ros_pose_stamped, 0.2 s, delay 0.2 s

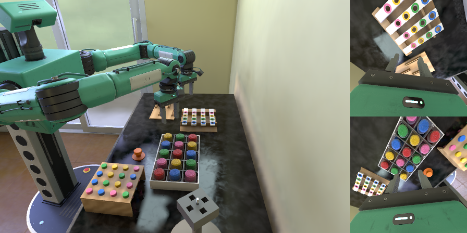R 626 14 220, 0 0 -100, -57 -82 0, 53. L 605 393 149, 0 0 -100, -58 -82 0, 53. Base. Camera 873 -715 684, -25 82 -51, 96 28 -4
right_pose: {position: {x: 0.6264, y: 0.0144, z: 0.2201}, orientation: {x: 0.954, y: -0.300, z: 0.001, w: 0.000}}
right_gripper: {position: 0.0526}
left_pose: {position: {x: 0.6052, y: 0.3935, z: 0.1493}, orientation: {x: 0.953, y: -0.302, z: 0.001, w: 0.002}}
left_gripper: {position: 0.0527}
base: {forward: 0.0000, left: 0.0000, turn_left: 0.000}

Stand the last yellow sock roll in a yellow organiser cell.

finished: true
